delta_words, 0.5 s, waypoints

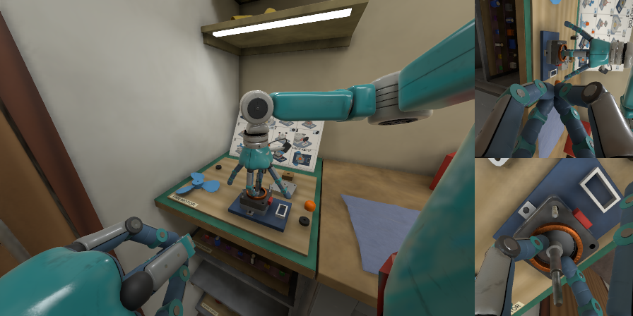R 51 253 358, 6 100 -2, -46 1 -89, 19, tips 0 -16 123, 83 0 119, 0 16 123, -81 0 119. L -64 152 108, 22 46 86, -54 -67 50, 3, tips 0 8 122, 7 0 122, 0 -8 123, -7 0 122. Base. Head -44 24. Camera 1229, 0 41 91, 100 0 0

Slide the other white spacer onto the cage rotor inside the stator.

R up 26 open 80t500462498i509500493m500543497r487500491 L right 0 close 3t500498499i497500498m500504498r503500498 B500500500 E500500
